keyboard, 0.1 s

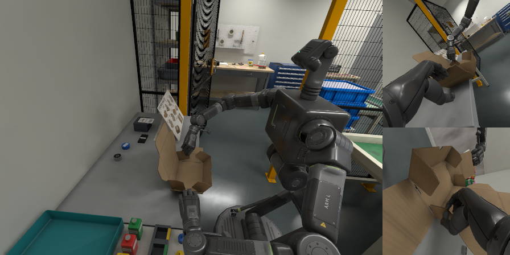R -4 663 832, -47 88 -5, 10 0 -99, 0, tips 18 36 105, 19 50 108, 7 45 63, -10 43 56, -22 42 51. L 35 626 458, -6 77 64, 8 64 -76, 48, tips 15 -15 125, 21 -78 125, 4 -79 126, -12 -79 122, -28 -81 109. Base. Camera 1523, 3 49 87, 100 -5 0

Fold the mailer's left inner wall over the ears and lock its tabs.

L> f1 w1
